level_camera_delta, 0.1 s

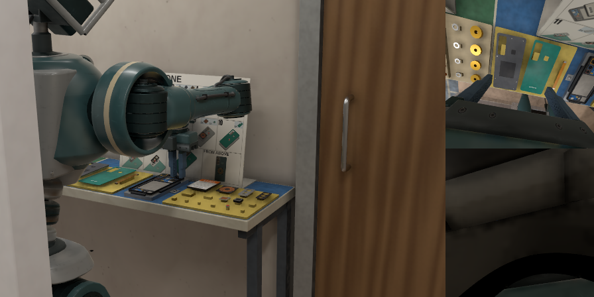R -130 495 1654, 0 100 0, 87 0 -50, 18. L -393 409 1709, 0 100 1, 87 0 -49, 110. Base. Camera 527, 0 25 97, 100 1 0

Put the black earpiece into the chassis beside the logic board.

R500500500500500500512 L500500500 B500500500
